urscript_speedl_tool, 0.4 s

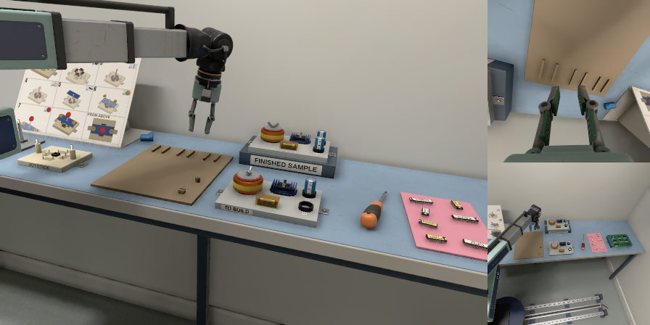R -108 287 951, -17 98 8, -98 -16 -13, 32. Base. Camera 388, 2 38 93, 100 -6 0

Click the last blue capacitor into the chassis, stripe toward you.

speedl(in_tool([-0.156, 0.121, 0.053, -0.06, -0.08, -1.25]), a=5)
rq_move(170)
set_base([0.000, 0.000, 0.000])
